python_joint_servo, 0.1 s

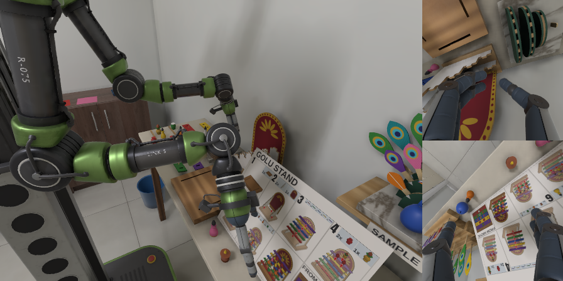R joints 20 -19 117 -43 -90 -71, 343 -412 207, 28 -20 -94, 57 82 0, 126, tips 0 -75 146, 12 74 147, -12 74 147. L joints -18 17 76 -36 -74 -88, 630 92 189, 23 -17 -96, 46 89 -5, 22, tips 0 20 145, 12 -19 147, -12 -19 147. Torso joints 814. Base. Camera 108 -662 666, 40 76 -51, 88 -47 -1
right.servo_j([0.357, -0.339, 2.040, -0.758, -1.573, -1.241])
right.gripper.move(0.126)
right.move_thumb(0.000, -0.075, 0.146)
right.move_index(0.012, 0.074, 0.147)
right.move_middle(-0.012, 0.074, 0.147)
left.servo_j([-0.321, 0.297, 1.320, -0.632, -1.298, -1.540])
left.gripper.move(0.022)
left.move_thumb(0.000, 0.020, 0.145)
left.move_index(0.012, -0.019, 0.147)
left.move_middle(-0.012, -0.019, 0.147)
torso.move(0.814)
base.move(0.000, 0.000, 0.000)

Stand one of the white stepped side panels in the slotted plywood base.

left.servo_j([-0.313, 0.263, 1.373, -0.555, -1.159, -1.729])
left.move_thumb(0.000, 0.020, 0.146)
